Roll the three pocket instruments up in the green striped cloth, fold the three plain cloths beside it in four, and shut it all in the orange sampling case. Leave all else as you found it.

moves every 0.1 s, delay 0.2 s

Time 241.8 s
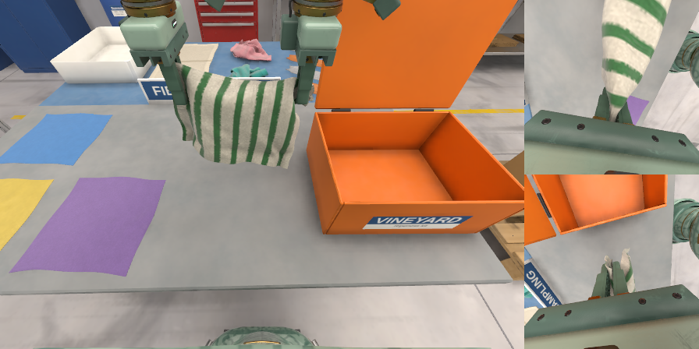C551 R519553334500600500500500400007e579496293 L465553334500600500500500400008e407508292 E500552

hold
B500498500
hold
B500498500
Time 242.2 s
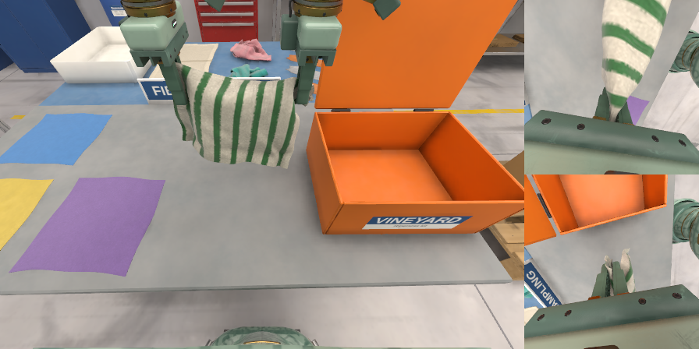C551 R519553334500600500500500400007e579496293 L465553334500600500500500400008e407508292 E500552

B500497500
B500497500
B500497500
B500496500
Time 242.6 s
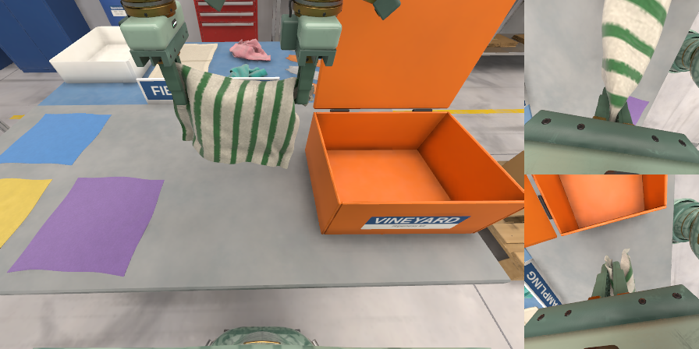C551 R519553334500600500500500400007e579496293 L465553334500600500500500400008e407508292 E500552

B500496500
B500496500
B500496500
B500495500
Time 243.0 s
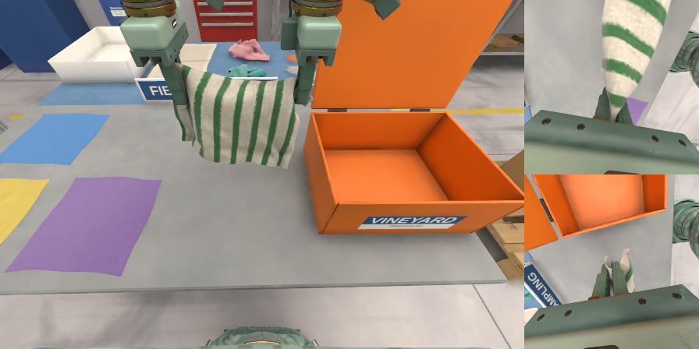C551 R519553334500600500500500400007e579496293 L465553334500600500500500400008e406508292 E500552

B500495500
B500495500
B500495500
B500494500
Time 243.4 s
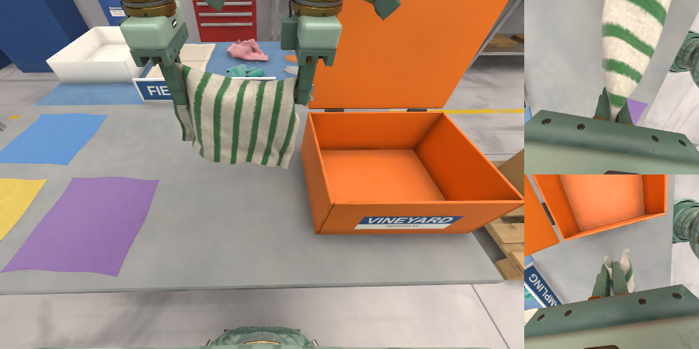C551 R519553334500600500500500400007e579496293 L465553334500600500500500400008e406508292 E500552

B500494500
B500494499
B500495499
B500495500
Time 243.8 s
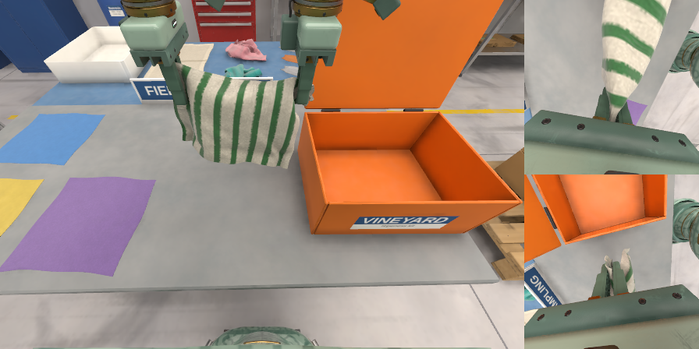C551 R519553334500600500500500400007e579496293 L465553334500600500500500400008e407508292 E500552

B500494500
B500494500
B500495500
B500495500
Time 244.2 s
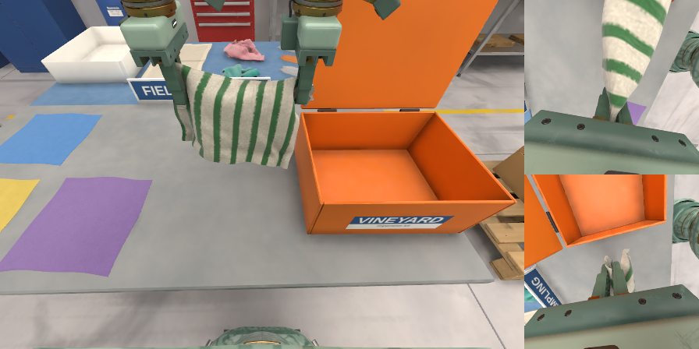C551 R519553334500600500500500400007e579496293 L465553334500600500500500400008e407508292 E500552

B500495500
B500495500
B500495500
B500495500
